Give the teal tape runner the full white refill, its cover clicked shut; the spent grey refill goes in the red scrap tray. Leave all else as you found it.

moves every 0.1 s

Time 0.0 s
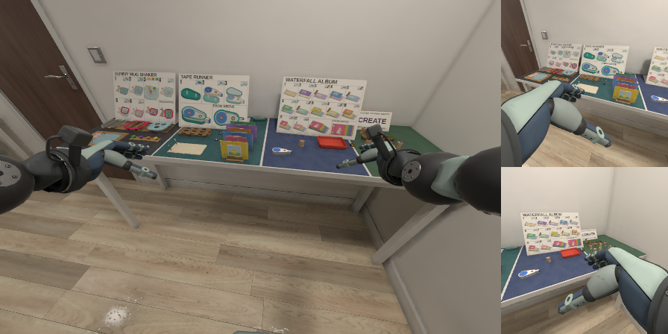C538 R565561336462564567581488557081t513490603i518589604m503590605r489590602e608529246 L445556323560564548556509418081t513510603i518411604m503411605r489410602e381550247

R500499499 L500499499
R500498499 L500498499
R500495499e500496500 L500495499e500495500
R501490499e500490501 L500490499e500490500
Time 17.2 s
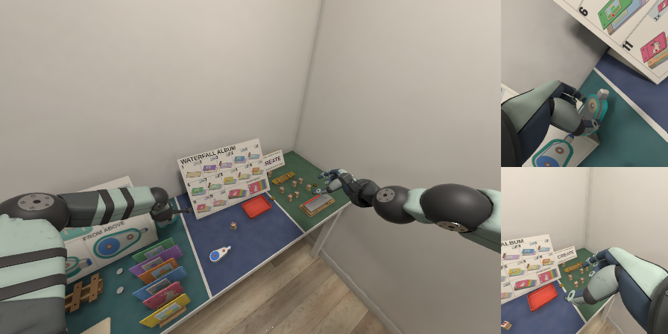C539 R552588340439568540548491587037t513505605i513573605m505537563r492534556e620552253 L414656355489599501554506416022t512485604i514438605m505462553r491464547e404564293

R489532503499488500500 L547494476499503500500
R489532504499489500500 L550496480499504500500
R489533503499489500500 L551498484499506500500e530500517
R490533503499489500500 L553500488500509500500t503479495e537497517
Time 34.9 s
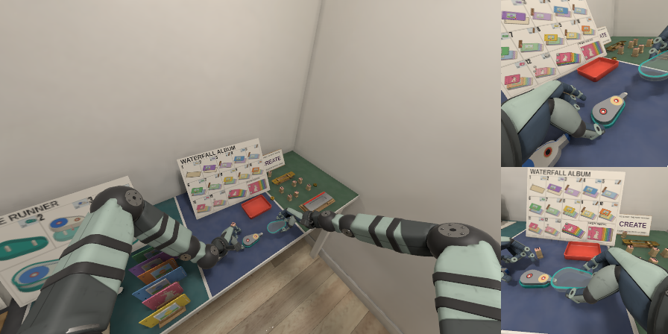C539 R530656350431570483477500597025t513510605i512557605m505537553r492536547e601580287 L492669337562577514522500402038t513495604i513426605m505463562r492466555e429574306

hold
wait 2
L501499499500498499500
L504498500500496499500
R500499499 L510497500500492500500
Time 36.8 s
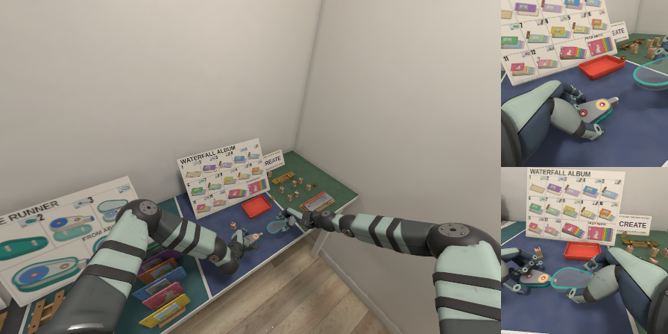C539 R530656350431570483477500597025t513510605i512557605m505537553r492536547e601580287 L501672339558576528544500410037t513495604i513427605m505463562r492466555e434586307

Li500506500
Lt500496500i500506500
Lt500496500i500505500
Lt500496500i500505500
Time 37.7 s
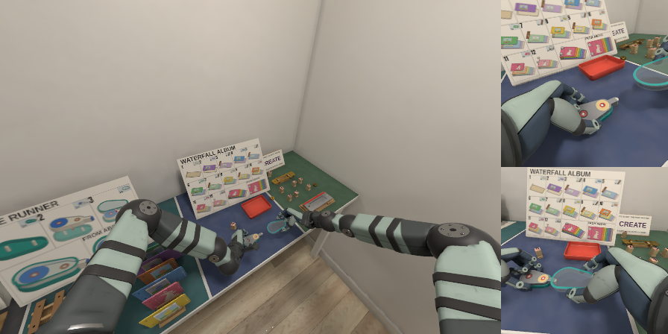C539 R530656350431570483476500597025t513510605i512557605m505537553r492536547e601580287 L501672339558576529544500410023t513486605i513438605m505463562r492466555e434586307

Lt500495499i501505499
Lt500490498i501510498m500500497r500500498
Lt501487498i502513498
Lt501490498i501510498r500500497
Lt500493499i500507499m500500497
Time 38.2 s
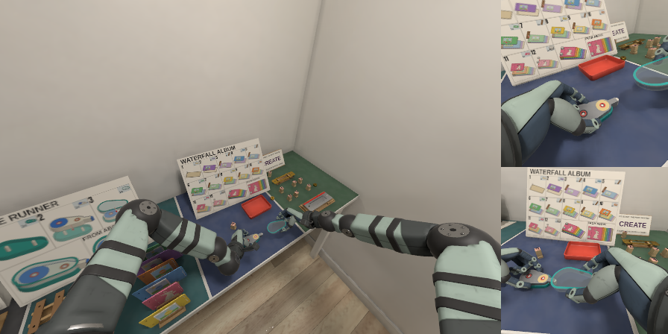C539 R530656350431570483476500597025t513510605i512557605m505537553r492536547e601580287 L501672339558576529544500410020t513484604i513440605m505463559r492466554e434586307

Lt500495500i500505499r500500498
Lm500500497r500500498
hold
Lt500494499r500499498
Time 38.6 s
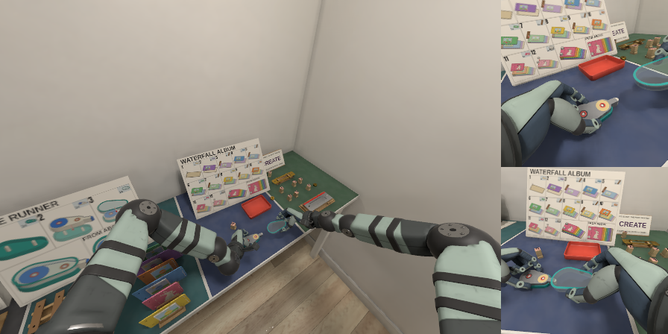C539 R530656350431570483476500597025t513510605i512557605m505537553r492536547e601580287 L501672339558576529544500410021t513485605i513440605m505463556r492466551e434586307

L499498499
L500496499
L500491499
L499486500
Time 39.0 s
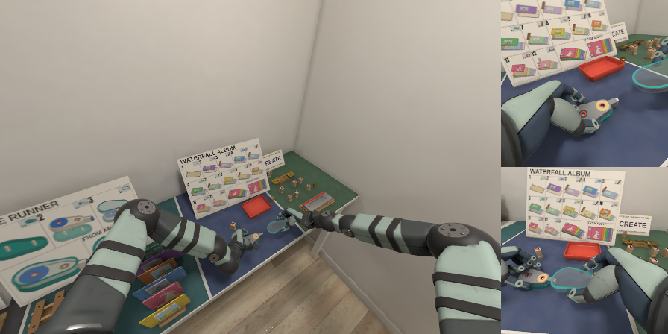C539 R530656350431570483476500597025t513510605i512557605m505537553r492536547e601580287 L501671339558576528544500410021t513485604i513440605m505463556r492465550e433586307

L499482503
L499480507500499500500
L499482518499498500500
L499485531499498500500
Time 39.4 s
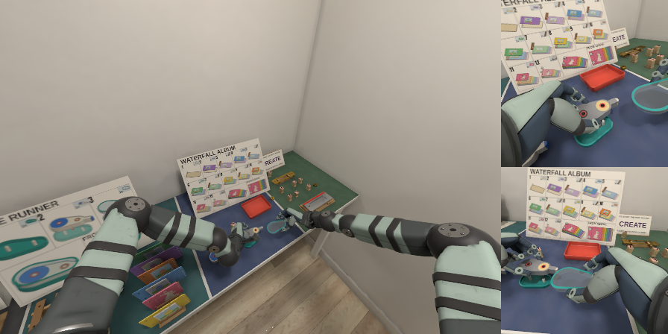C539 R530656350431570483476500597025t513510605i512557605m505537553r492536547e601580287 L501663344558576529546499411021t513485604i513440605m505463556r492465549e430583306

L500489542499499498500
L501493548498500496500
L502497549499501494500t501493499
L504499545500502494500t501492499i501507499m500500499r500499499
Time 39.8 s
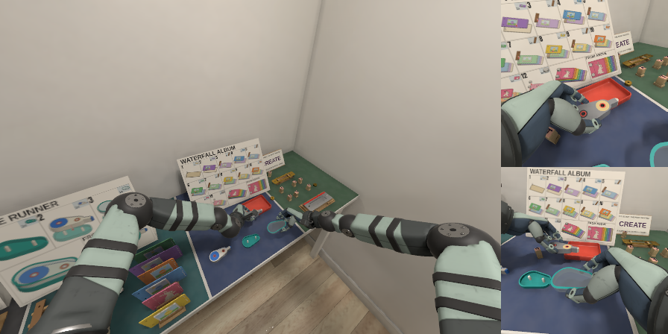C539 R530656350431570483477500597025t513510605i512557605m505537553r492536547e601580287 L502660364562574527546495411021t513485604i513440605m505463556r492465549e432581307

L504498539501499497500t501491498i501509498m500499498
L503494533502496501500t501490498i501510498r500499498
L503492525502493504500t501488498i501512497m500499498
L504492517501492506500t501490499i501510498
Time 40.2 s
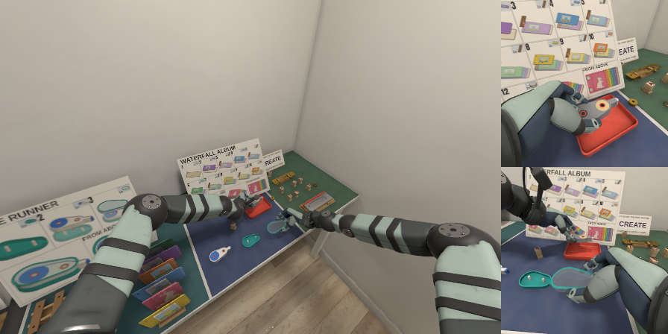C539 R530656349431570483477500597025t513510605i512557605m505537553r492536547e601580287 L504658380560573532550496413021t513484604i513440605m505462554r492464548e441583308

L503494509501494505500t501492499i501509498
L501496504501496503500t501495499i501505499
Lm500501501r500500501
Lt500494499m500501502
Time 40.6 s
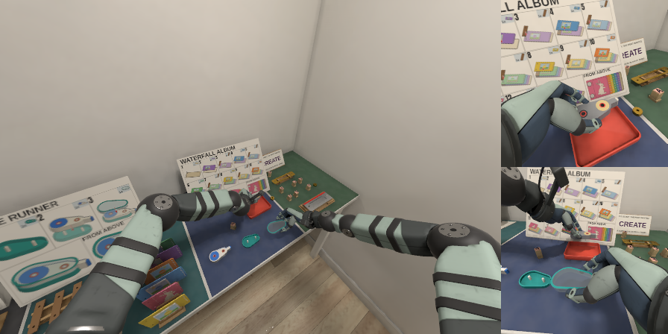C539 R530656349431570483477500597025t513510605i512557605m505537553r492536547e601580287 L505657383554576536555500417021t513485604i513440605m505462553r492464547e446583308

Li500505499
hold
hold
L499501499
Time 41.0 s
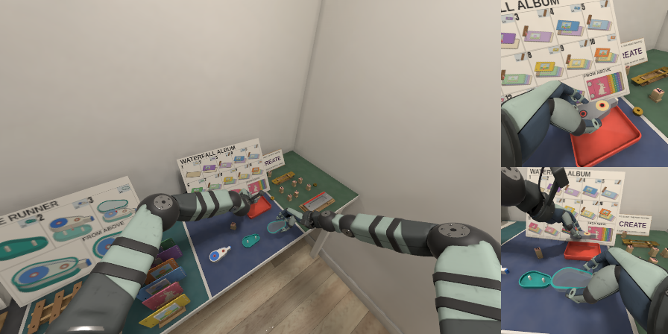C539 R530656349431570483477500597025t513510605i512557605m505537553r492536547e601580287 L505657383554576536556500417021t513485604i512439605m505463555r492464548e446583308

L500504498
L500511497501502500500
L500517497501503500500
L501519497501503500500
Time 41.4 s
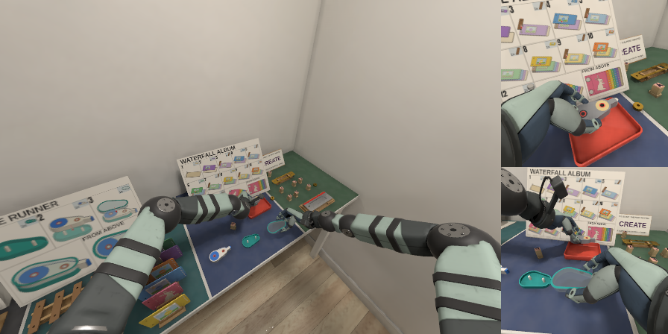C539 R530656349431570483476500597025t513510605i512557605m505537553r492536547e601580287 L505662382555576535554500416021t513485604i512439605m505463555r492464548e447586308

L501517498501503501500
L500515498
L500512498
L499510498
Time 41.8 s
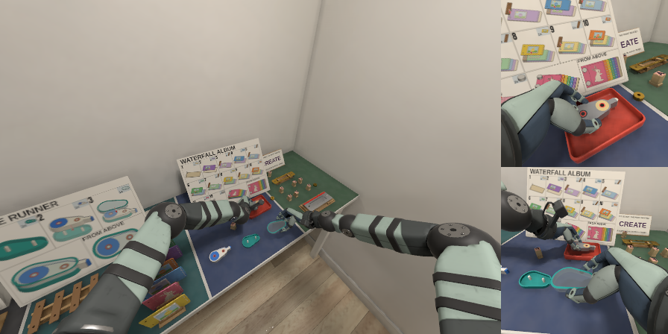C539 R530656349431570483476500597025t513510605i512557605m505537553r492536547e601580287 L506669382555576534551501414021t513485604i512439605m505463555r492464548e449591307

L499508499
L499505499
L499502498t500496500i501504500
L499500499t500499500i500501500
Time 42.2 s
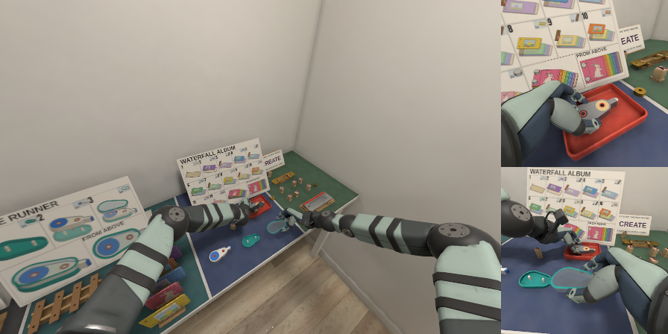C539 R530656349431570483476500597025t513510605i512557605m505537553r492536547e601580287 L506672382555576534551501414021t513485604i512439605m505463555r492464548e450593307

Lt500501500i500499500
hold
Lt500501500i500499500
Lt500501500i500499500
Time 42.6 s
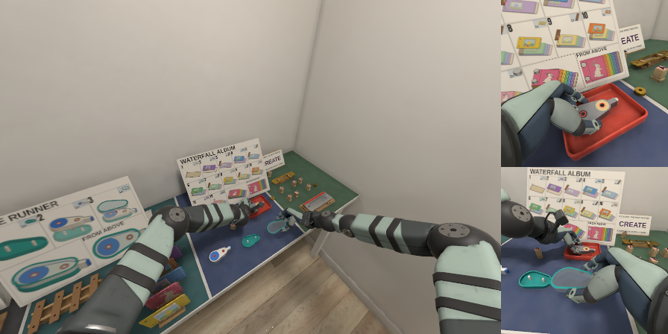C539 R530656349431570483477500597025t513510605i512557605m505537553r492536547e601580287 L506672382555576534551501414023t513486604i512438605m505463555r492464548e450593307

Lt500503500i500497500
Lt500504500i500496500
Lt500503500i500495500m500500503r500501503
Lm500500505r500501504
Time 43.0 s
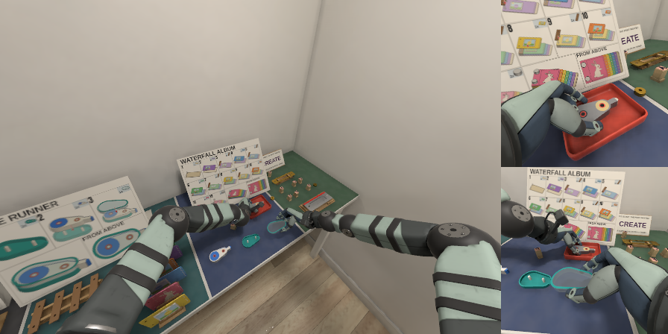C539 R530656349431570483476500597025t513510605i512557605m505537553r492536547e601580287 L506672382555576534551501414029t513490604i512433605m505463556r492465550e450593307

Lm500500505r500502505
Lm500500504r500501504
Lm500500503r500501503
hold
Lr500500501
Rt499514498
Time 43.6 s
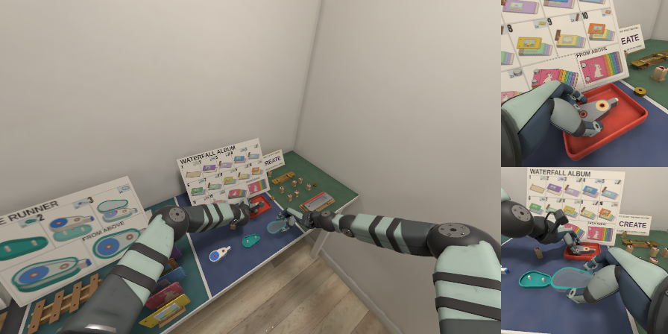C539 R530656349431570483476500597025t513510605i512557605m505537553r492536547e601580287 L506672382555576534551501414030t513490604i512432605m505463562r492466555e450593307

hold
hold
hold
hold
Rt501514498 L498498499
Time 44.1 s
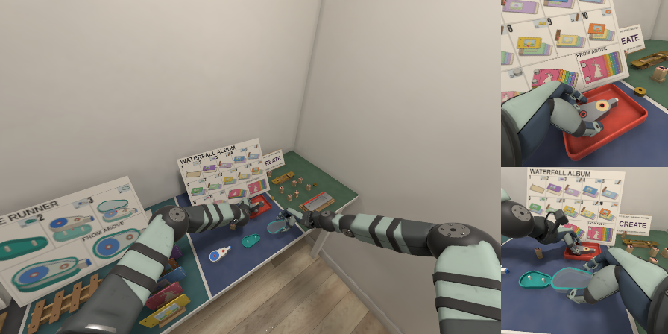C539 R530656349431570483476500597025t512510605i512557605m505537553r492536547e601580287 L506672382555576534551501414030t513490604i512432605m505463562r492466555e450593307

hold
hold
hold
L499498499t500502500i500497500
L499495499
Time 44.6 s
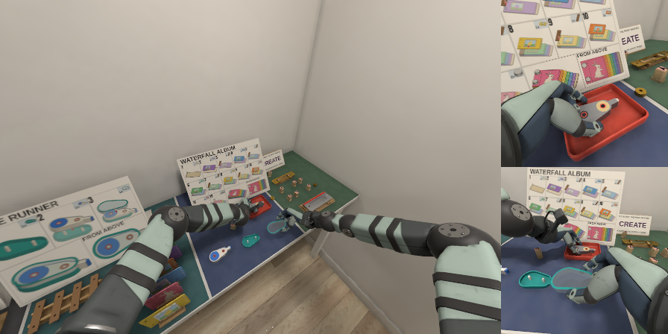C539 R530656349431570483476500597025t512510604i512557605m505537553r492536547e601580287 L505672382555576534551502414030t513490604i512432605m505463562r492466555e450592307

L499490499
L499486498e494495501
Rt502514499 L497482496
L494478493500500501500t500501500i500499500
